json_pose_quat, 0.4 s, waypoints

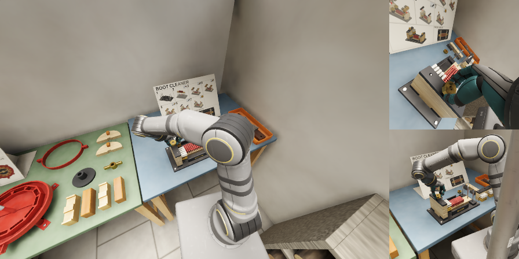R 414 151 142, 2 3 -100, 31 -95 -2, 22, tips 12 21 104, 21 57 105, 5 54 105. Base. Camera 16 140 658, 66 -16 -74, -23 -97 0
{"arm": {"position": [0.414, 0.151, 0.142], "rotation": [0.013, -0.988, -0.156, -0.013], "gripper": 0.022, "thumb": [0.012, 0.021, 0.104], "index": [0.021, 0.057, 0.105], "middle": [0.005, 0.054, 0.105]}, "base": [0.000, 0.000, 0.000]}

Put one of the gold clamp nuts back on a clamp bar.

{"arm": {"position": [0.415, 0.153, 0.141], "rotation": [-0.003, -0.938, 0.346, -0.009], "gripper": 0.007, "thumb": [0.016, 0.032, 0.102], "index": [0.019, 0.048, 0.103], "middle": [0.005, 0.051, 0.103]}}
